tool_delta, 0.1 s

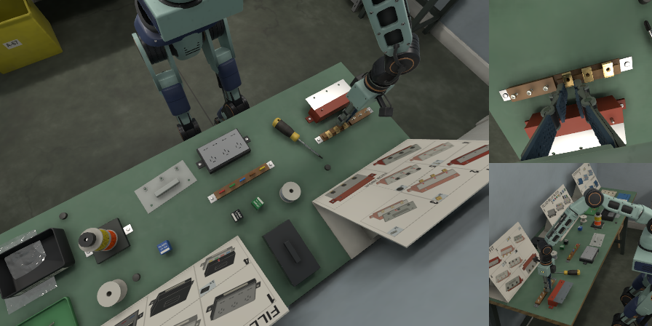R 369 668 400, 0 100 0, -85 0 -52, 16. Base. Camera 701, 4 94 33, 100 -5 0

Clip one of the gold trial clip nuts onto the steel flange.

R500500502500500500484 B500500500
